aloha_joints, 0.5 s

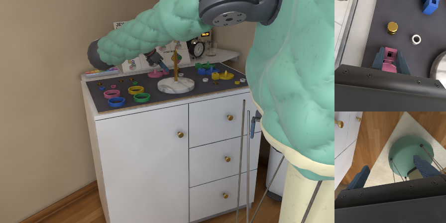R joints 35 42 -80 120 -130 82 -71, 442 -82 656, -14 10 -98, -56 -83 0, 110. L joints 59 40 -64 66 100 -64 -64, 965 283 837, 14 -60 -78, -97 -23 0, 28. Torso joints 725. Camera -634 472 1329, 90 -11 -42, -13 -99 -3
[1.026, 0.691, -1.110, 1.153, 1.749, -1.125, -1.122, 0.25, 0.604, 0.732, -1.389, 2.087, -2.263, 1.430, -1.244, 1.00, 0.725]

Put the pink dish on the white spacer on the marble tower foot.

[1.059, 0.818, -1.127, 1.406, 1.664, -1.032, -0.762, 0.18, 0.603, 0.732, -1.389, 2.087, -2.265, 1.429, -1.244, 1.00, 0.726]
